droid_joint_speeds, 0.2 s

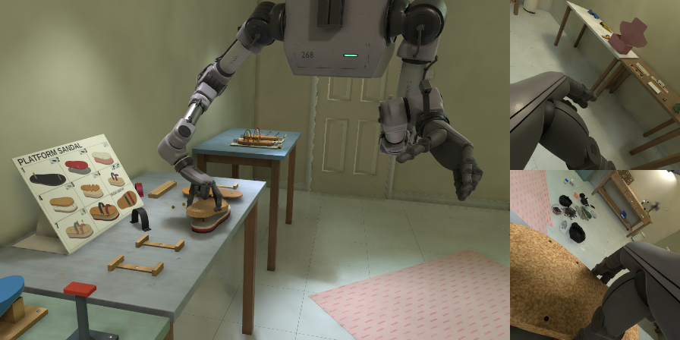R joints -39 51 108 91 -62 -117, 167 -362 73, 16 13 -98, -25 96 9, 85, tips 14 -5 125, 25 97 127, 5 92 126, -12 43 56, -28 40 51. L joints -22 -7 139 -25 -58 101, 408 310 352, 84 -29 -45, -22 -95 20, 96, tips 15 12 123, 26 -105 124, 5 -106 125, -16 -106 122, -40 -102 103. Torso joints 626. Base. Camera 1167 337 526, -86 -44 -26, -46 89 3

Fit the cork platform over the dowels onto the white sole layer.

[0.09, -0.09, -0.04, -0.11, -0.14, 0.08, 0.27, 0.000, 0.000, 0.000, 0.000, 0.000, 0.000, 0.000, 0.000, 0.000, 0.000, 0.000, 0.000, 0.000, 0.000, 0.000, 0.00, 0.00, 0.00, 0.00, 0.00, 0.00, 0.00, 0.000, 0.000, 0.000, 0.000, 0.000, 0.000, 0.000, 0.000, 0.000, 0.000, 0.000, 0.000, 0.000, 0.000, 0.000, 0.000, 0.000, 0.000, 0.00]
